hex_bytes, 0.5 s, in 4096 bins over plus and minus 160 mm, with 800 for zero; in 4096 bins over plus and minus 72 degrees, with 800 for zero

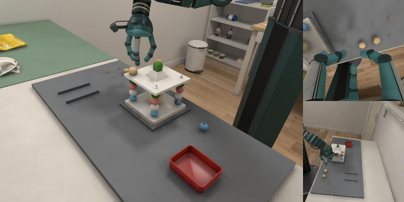R -31 314 749, 0 100 0, 13 0 99, 39, tips 0 -28 153, 24 14 152, -24 14 153. Base. Camera 429, 3 56 83, 100 -5 0

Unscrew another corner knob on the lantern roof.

62461C5F77F8807A1DBB8800800800800800800800800800800800800
